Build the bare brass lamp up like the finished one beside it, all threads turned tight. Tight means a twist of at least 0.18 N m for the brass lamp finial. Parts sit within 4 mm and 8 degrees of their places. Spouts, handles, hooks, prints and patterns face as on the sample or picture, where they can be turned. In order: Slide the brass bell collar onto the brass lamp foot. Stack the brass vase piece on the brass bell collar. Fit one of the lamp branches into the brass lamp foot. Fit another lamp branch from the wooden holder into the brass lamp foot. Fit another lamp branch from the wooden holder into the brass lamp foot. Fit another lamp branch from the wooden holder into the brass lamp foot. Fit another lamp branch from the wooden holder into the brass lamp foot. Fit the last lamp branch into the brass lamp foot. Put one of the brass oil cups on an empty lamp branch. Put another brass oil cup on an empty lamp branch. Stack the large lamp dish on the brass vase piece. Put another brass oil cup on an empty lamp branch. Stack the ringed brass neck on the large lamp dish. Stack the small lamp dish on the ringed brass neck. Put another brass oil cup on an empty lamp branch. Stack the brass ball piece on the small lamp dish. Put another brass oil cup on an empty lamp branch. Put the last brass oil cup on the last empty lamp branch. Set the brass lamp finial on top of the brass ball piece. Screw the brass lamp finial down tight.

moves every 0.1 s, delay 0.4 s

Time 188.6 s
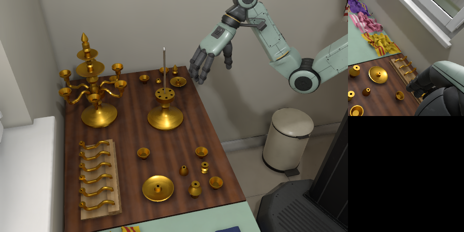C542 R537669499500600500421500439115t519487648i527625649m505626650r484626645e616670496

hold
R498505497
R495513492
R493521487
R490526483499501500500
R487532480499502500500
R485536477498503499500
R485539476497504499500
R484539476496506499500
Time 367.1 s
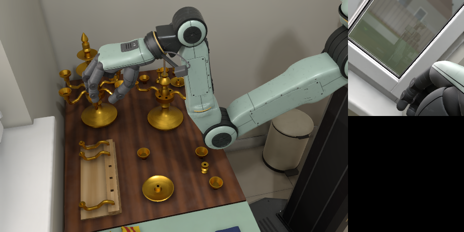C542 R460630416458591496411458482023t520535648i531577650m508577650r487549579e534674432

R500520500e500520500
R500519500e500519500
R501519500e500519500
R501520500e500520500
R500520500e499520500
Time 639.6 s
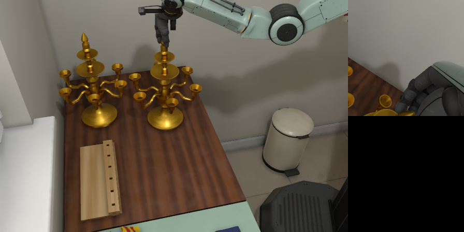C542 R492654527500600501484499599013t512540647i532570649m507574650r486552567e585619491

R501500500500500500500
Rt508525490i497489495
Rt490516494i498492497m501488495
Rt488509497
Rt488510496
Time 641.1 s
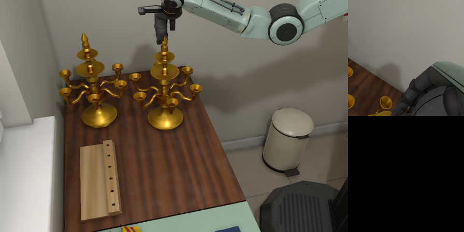C542 R491654527500600501482499598016t530543645i530576649m508579648r486550572e585619491

R510485503501494501500t500504500i500500499
R518484502501491502500
R524486501502488502500
R529491498502487502500
R531494494502486503500
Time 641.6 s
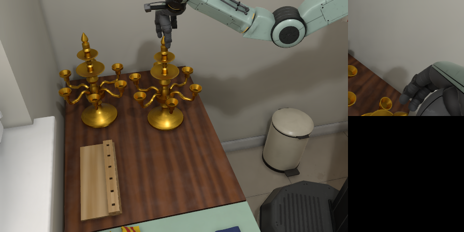C542 R494650527499600501472499596052t519519648i531591650m508591650r486548580e589623492

R533498490502485503500
R535500486502485503500
R534501484501486503500
R531502485501488503500
R524501489500492502500
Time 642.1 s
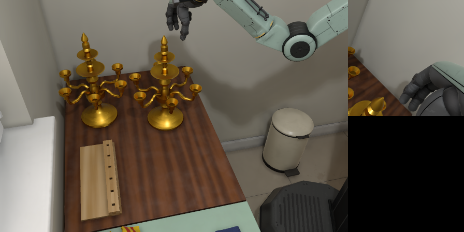C542 R509644527493600504450493586050t519522649i531591649m508591650r486548580e605639492

R516500492500495500500
R509500495
R504501497499499500500
hold
hold
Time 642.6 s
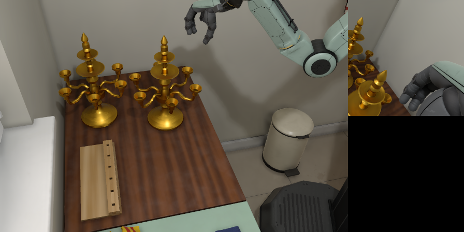C542 R525644520486599504433487574050t519522649i531591649m508591650r486548580e620649491

hold
hold
hold
hold
hold
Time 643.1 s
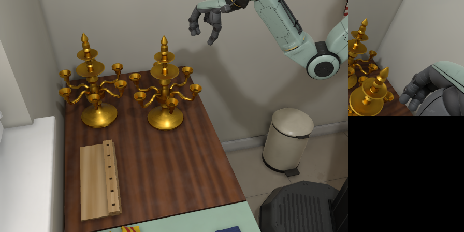C542 R527644519486599503432488572050t519522649i531591649m508591650r486548580e621650490

hold
hold
hold
hold
hold
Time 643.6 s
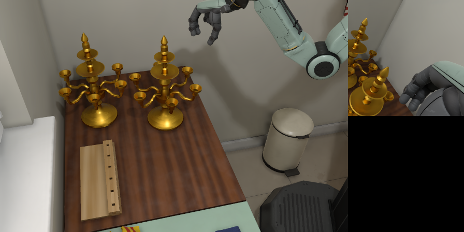C542 R527644519486599503432488572050t519522649i531591649m508591650r486548580e621650490

hold
hold
hold
hold
hold
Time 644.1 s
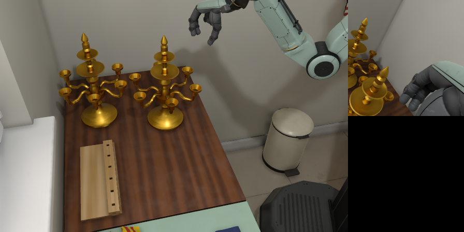C542 R527644519486599503432488572050t519522649i531591649m508591650r486548580e621650490

done
